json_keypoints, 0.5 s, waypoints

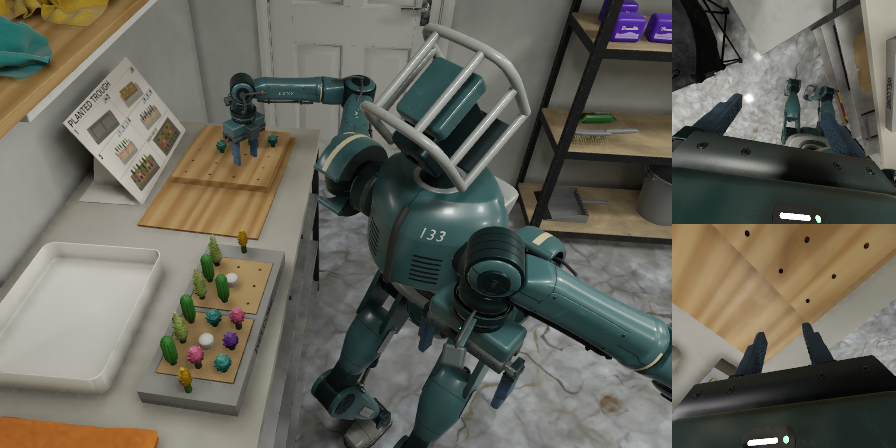R 50 -616 146, 4 -4 -100, -100 -8 -3, 50. L 319 260 352, 0 0 -100, 0 -100 0, 110. Base. Camera 727 416 960, -54 -53 -66, -71 70 2
{"right": {"points": [45.8, -611.0, 265.3, 85.0, -613.4, 146.7, 15.4, -618.8, 144.3]}, "left": {"points": [319.4, 259.7, 471.6, 319.5, 194.7, 351.7, 319.4, 324.7, 351.6]}, "base": [0.0, 0.0, 0.000]}

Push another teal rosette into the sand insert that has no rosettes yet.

{"right": {"points": [-109.3, -724.0, 247.9, -76.6, -737.0, 127.9, -142.7, -714.3, 127.8]}, "left": {"points": [319.5, 259.5, 472.1, 319.6, 194.5, 352.2, 319.6, 324.5, 352.1]}, "base": [0.1, 0.0, 0.000]}
